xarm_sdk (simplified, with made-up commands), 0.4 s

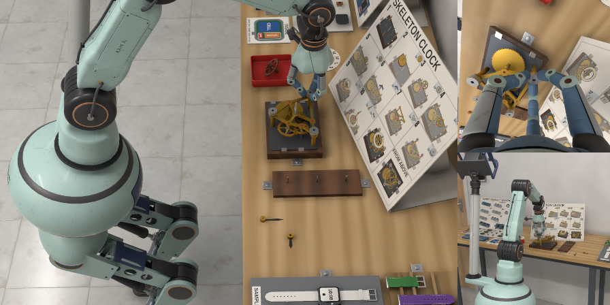R 475 52 82, 0 0 -100, 100 -3 0, 13, tips 0 -15 146, 13 7 147, -13 6 146. Base. Camera 302 -1231 1315, -2 66 -75, 100 -2 -4
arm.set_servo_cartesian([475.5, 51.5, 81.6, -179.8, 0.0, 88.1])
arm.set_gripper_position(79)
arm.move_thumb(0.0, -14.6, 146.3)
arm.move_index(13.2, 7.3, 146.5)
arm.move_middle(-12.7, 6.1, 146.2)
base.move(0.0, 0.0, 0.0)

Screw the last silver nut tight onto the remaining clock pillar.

arm.set_servo_cartesian([476.2, 52.3, 82.6, -179.9, 0.3, 33.0])
arm.set_gripper_position(0)
arm.move_thumb(0.0, -1.8, 140.0)
arm.move_index(-5.4, -2.0, 135.6)
arm.move_middle(4.3, -1.8, 136.4)
base.move(0.1, 0.1, 0.0)
